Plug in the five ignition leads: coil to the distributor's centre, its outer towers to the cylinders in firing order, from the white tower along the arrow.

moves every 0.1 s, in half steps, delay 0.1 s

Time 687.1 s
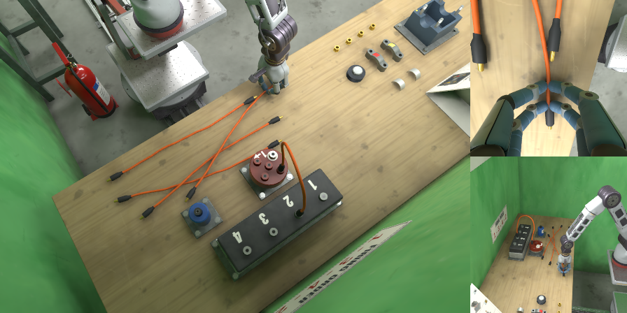C570 R522728394502600502434500576000t519491644i518507644m482508644r482492644e476589426

R492448465480482512500i500464474m500463474r500537474
R490450446472474519500
R490454432463470522500t500523486i500469479m500468479r500532479
R489454426457468523500i500468479
R489454426455468523500t500528482i500463472m500462472r500538472
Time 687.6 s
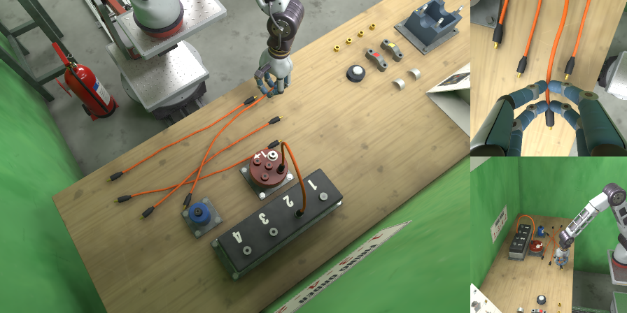C570 R520716382492598481421506561000t519491644i518507644m482508644r482492644e472585431

R491456426453468522500t500532478i500458465m500457465r500543465
R489458426453468522500t500535473i500455458m500454458r500546458
R489458426453468522500t500538469i500452452m500451452r500549451
R489458426455468519500t500540466i500450448m500450448r500550447
R489460428456468517500
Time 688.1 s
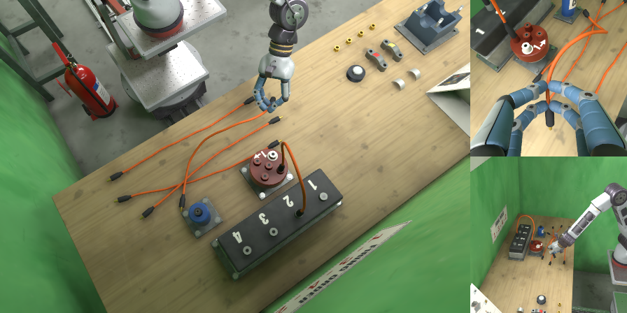C570 R517703361486578439405508532000t519492644i518507643m482508644r482492644e472585433

R484460430458470515500r500550448
R485460428460470511500
R483460427463470508500
R483462427465470506500
R487466428469472504500
